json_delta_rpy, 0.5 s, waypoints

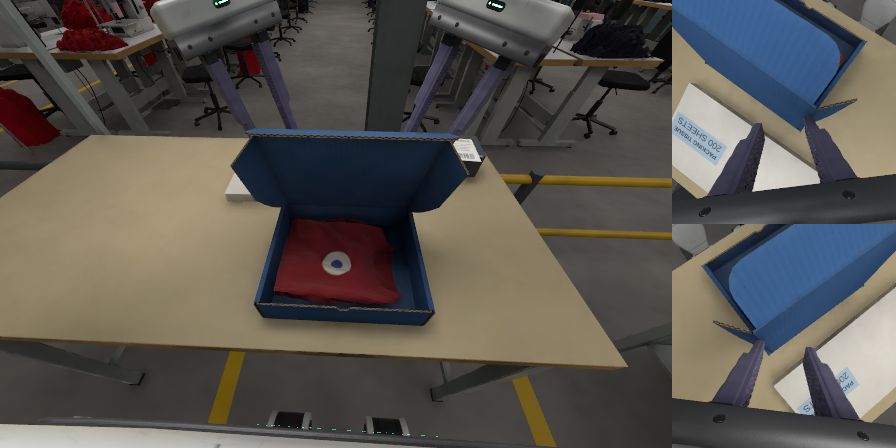R 497 -121 1071, -3 25 -97, 68 72 16, 50. L 498 120 1072, -3 -25 -97, -67 72 -17, 50. Base. Head 3 49. Camera 148 4 1257, 66 3 -75, 5 -100 0

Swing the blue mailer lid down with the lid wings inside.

{"right": {"position": {"x": -33.7, "y": -1.1, "z": -14.8}, "rotation": {"roll": 6.4, "pitch": -3.7, "yaw": 1.9}}, "left": {"position": {"x": -33.4, "y": 0.5, "z": -15.4}, "rotation": {"roll": -6.2, "pitch": -4.0, "yaw": -1.7}}, "base": {"forward": -0.1, "left": 0.0, "turn_left": 0.0}, "head": {"pan": 0.1, "tilt": 0.0}}
